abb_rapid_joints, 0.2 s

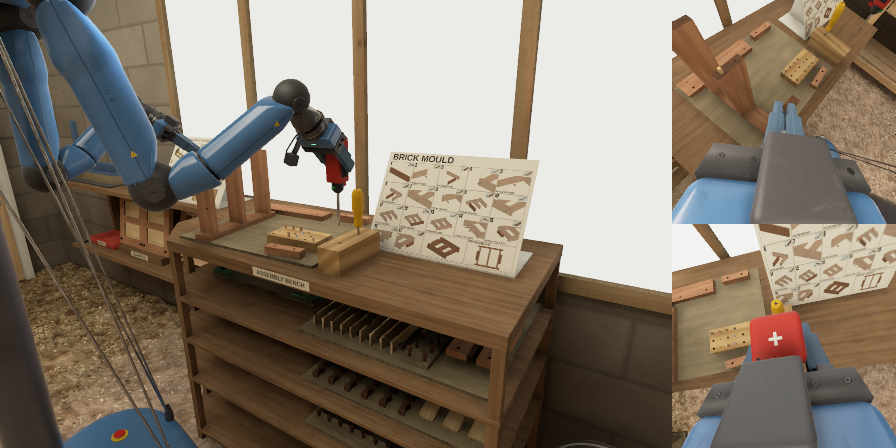R joints 25 10 116 25 -87 -29, 579 -341 280, 69 14 -71, 20 -98 0, 46. L joints 19 -9 135 46 -95 -46, 447 171 292, 55 -57 -61, -71 -71 2, 6. Torso joints 772. Base. Camera -122 -1107 455, 63 71 -30, 74 -67 -3
T_ROB_R: MoveAbsJ [24.5,9.7,115.7,24.6,-86.9,-28.6], vmax, fine, tool0;
T_ROB_R: g_MoveTo 46.1;
T_ROB_L: MoveAbsJ [18.6,-9.1,135.2,45.6,-95.0,-45.7], vmax, fine, tool0;
T_ROB_L: g_MoveTo 6.2;
Set_torso [771.9];
Set_base [0.0,0.0,0.0];

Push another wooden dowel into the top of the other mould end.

T_ROB_R: MoveAbsJ [24.5,9.8,115.8,24.6,-87.0,-28.6], vmax, fine, tool0;
T_ROB_R: g_MoveTo 36.5;
T_ROB_L: MoveAbsJ [18.7,-9.7,134.4,45.6,-94.1,-46.7], vmax, fine, tool0;
T_ROB_L: g_MoveTo 0.0;
